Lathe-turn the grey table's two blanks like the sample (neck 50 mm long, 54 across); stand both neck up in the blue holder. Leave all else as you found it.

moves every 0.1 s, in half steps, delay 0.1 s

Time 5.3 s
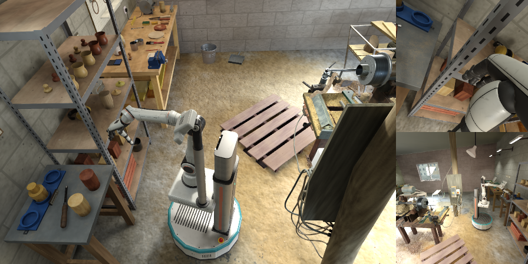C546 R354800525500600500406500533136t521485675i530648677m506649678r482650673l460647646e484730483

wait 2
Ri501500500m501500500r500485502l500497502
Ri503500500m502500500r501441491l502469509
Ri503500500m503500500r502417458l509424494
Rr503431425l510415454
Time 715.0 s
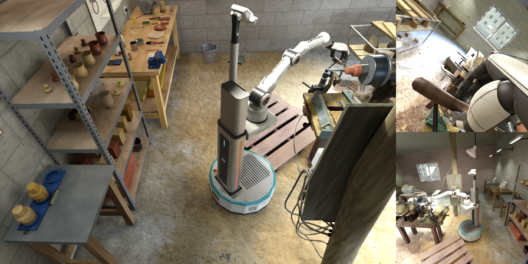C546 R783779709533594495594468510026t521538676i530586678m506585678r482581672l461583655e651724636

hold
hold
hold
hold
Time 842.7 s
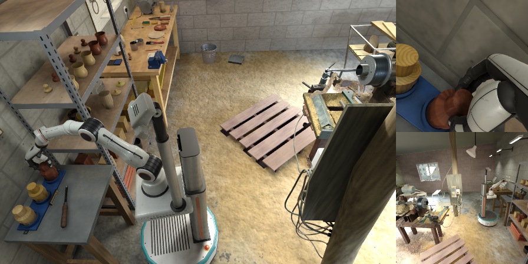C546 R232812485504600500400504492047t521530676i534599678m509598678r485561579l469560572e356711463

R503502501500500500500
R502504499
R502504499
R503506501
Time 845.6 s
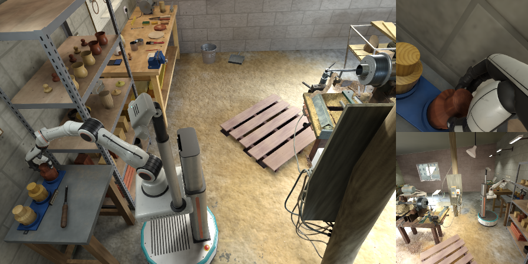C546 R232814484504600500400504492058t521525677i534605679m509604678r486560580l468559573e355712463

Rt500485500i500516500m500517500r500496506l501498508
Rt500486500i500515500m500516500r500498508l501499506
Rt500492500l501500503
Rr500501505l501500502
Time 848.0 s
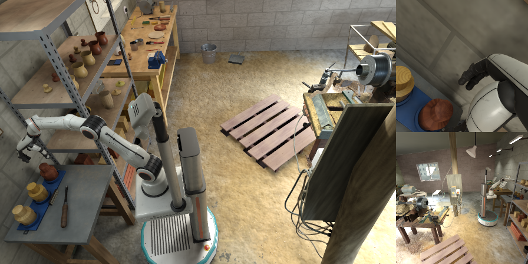C546 R232789485503600500400503492100t521506677i534627679m509627678r486557594l469556584e360706462

hold
hold
hold
hold
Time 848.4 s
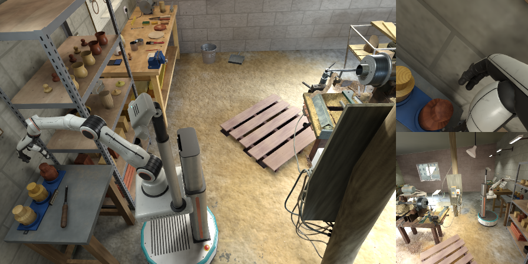C546 R232789485503600500400503492100t521506677i534627679m509627678r486557594l469556584e360706462

hold
hold
hold
hold
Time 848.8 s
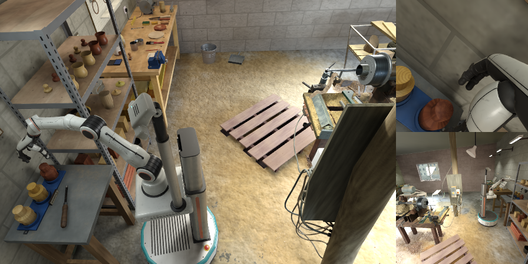C546 R232789485503600500400503492100t521506677i534627679m509627678r486557594l469556584e360706462

done
